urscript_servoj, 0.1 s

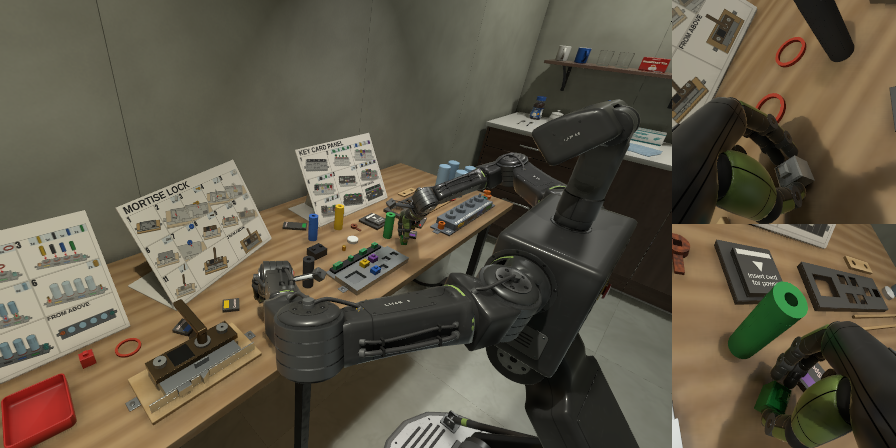R joints 92 44 -110 106 51 -84 113, 514 -251 32, 0 0 -100, 73 -68 0, 27, tips 15 25 124, 24 67 126, 6 68 126, -10 40 66, -21 39 59. L joints 99 67 -119 99 86 -31 6, 510 320 29, 0 -1 -100, -89 46 0, 23, tips 15 -28 124, 24 -65 126, 6 -67 125, -10 -40 66, -22 -39 60. Torso joints 363. Base. Camera -67 739 703, 59 -64 -50, -70 -71 7
servoj([1.6046, 0.7756, -1.9217, 1.8533, 0.8815, -1.4690, 1.9742]) # right
rq_move(183) # right
set_thumb([0.015, 0.025, 0.124]) # right
set_index([0.024, 0.067, 0.126]) # right
set_middle([0.006, 0.068, 0.126]) # right
set_ring([-0.010, 0.040, 0.066]) # right
set_little([-0.021, 0.039, 0.059]) # right
servoj([1.7194, 1.1771, -2.0760, 1.7321, 1.5010, -0.5495, 0.1110]) # left
rq_move(193) # left
set_thumb([0.015, -0.028, 0.124]) # left
set_index([0.024, -0.065, 0.126]) # left
set_middle([0.006, -0.067, 0.125]) # left
set_ring([-0.010, -0.040, 0.066]) # left
set_little([-0.022, -0.039, 0.060]) # left
set_torso([0.363])
set_base([0.000, 0.000, 0.0000])

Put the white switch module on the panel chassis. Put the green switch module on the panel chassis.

rq_move(234) # right
set_thumb([0.015, 0.028, 0.124]) # right
set_index([0.024, 0.061, 0.125]) # right
set_middle([0.006, 0.062, 0.126]) # right
set_ring([-0.010, 0.040, 0.067]) # right
rq_move(245) # left
set_thumb([0.015, -0.033, 0.123]) # left
set_index([0.024, -0.062, 0.125]) # left
set_middle([0.006, -0.065, 0.124]) # left
set_ring([-0.010, -0.040, 0.065]) # left
